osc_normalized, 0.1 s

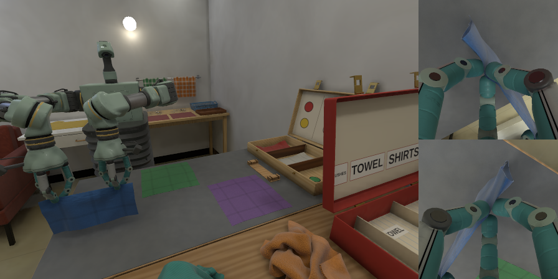R 643 -113 154, 13 0 -99, -99 -2 -13, 6, tips 0 -7 146, 10 7 147, -11 8 147. L 640 50 156, 12 -1 -99, 99 1 12, 5, tips 0 6 145, 10 -7 147, -11 -7 147. Base. Camera 1221 179 484, -90 27 -34, 30 95 -3

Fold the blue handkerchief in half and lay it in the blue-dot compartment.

[0.015, 0.027, 0.033, -0.004, -0.045, -0.044, 1.00, 0.000, 0.000, 0.000, 0.000, 0.000, 0.000, 0.000, 0.000, 0.000, 0.053, 0.024, 0.037, -0.010, -0.048, -0.043, 0.98, 0.000, 0.000, 0.000, 0.000, 0.000, 0.000, 0.000, 0.000, 0.000, 0.000, 0.000, 0.000]
